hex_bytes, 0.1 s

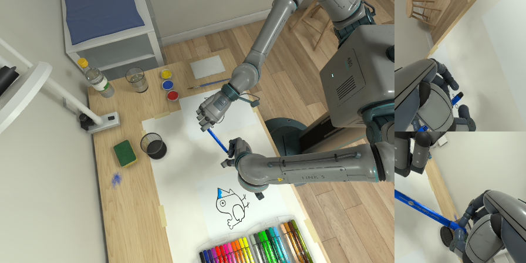R -5 653 273, -49 86 -11, -50 -38 -77, 0, tips 19 38 104, 20 56 104, 7 33 70, -8 29 64, -17 31 57. L 80 694 169, -59 80 12, -61 -34 -72, 13, tips 17 -25 104, 17 -70 105, 6 -36 85, -9 -31 76, -18 -32 67. Camera 788, -4 93 36, 100 4 0

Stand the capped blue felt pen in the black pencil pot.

7978627ED7EF7E5767FFF80080080080080080080080080080080080080080080084B8727E97CA8158B9DDC8008008008008008008007F680D8008038117FF804811
